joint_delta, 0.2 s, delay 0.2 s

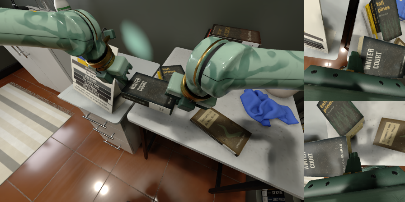R joints 108 26 -84 126 107 -112 147, 477 -39 881, 39 11 -91, -16 -97 -19, 0. L joints 130 49 -111 122 108 -70 78, 529 147 884, 30 -27 -92, -28 -94 18, 0. Torso joints 165. Base. Head 9 52. Camera 225 12 1189, 61 9 -78, 15 -99 0

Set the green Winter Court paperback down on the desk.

R375494426524326517559501 L369490467504321593490500 T501 B500500500
